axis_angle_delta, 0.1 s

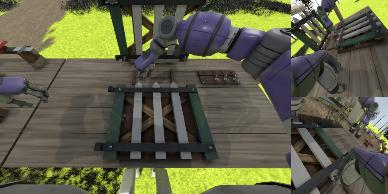R 466 4 955, -1 0 -100, -39 92 0, 6, tips 15 33 124, 16 63 125, 6 45 63, -10 43 56. L 312 430 991, 0 0 -100, -50 87 0, 36, tips 15 -21 124, 24 -72 126, 6 -72 125, -10 -40 66. Base. Head 0 60. Camera 139 0 1331, 50 0 -87, 0 -100 0

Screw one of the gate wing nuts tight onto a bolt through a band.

right position: -1.3 6.2 0.0; rotation: 0.05 0.00 1.00 10.0; gripper: 0.0; thumb: 0.2 1.1 -0.3; index: 0.1 -1.1 -0.3; middle: 0.0 0.0 0.0; ring: 0.0 0.1 0.0
left position: 0.0 0.0 0.0; rotation: -0.75 -0.64 0.15 0.1; gripper: 3.6; thumb: 0.0 0.0 0.0; index: 0.0 -0.1 0.0; ring: 0.0 -0.1 -0.1
base: 0.0 0.0 0.0
head: 0.0 -0.2
